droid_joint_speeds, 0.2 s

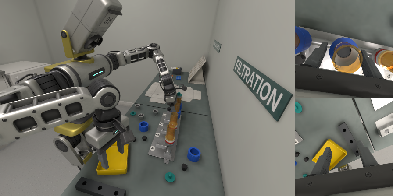R joints 112 72 -102 123 -79 94 65, 351 -290 243, 0 0 -100, -25 -97 0, 55. L joints 106 46 -124 111 -107 58 72, 480 209 127, 34 1 -94, 2 -100 0, 70. Torso joints 416. Base. Camera 534 -532 594, -27 84 -46, 95 31 1

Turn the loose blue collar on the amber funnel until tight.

[0.00, 0.00, 0.00, 0.00, 0.00, 0.00, 0.00, 0.50, -0.12, -0.26, 0.18, -0.35, 0.46, 0.46, 0.88, 0.36, 0.000, 0.000, 0.000, 0.00]
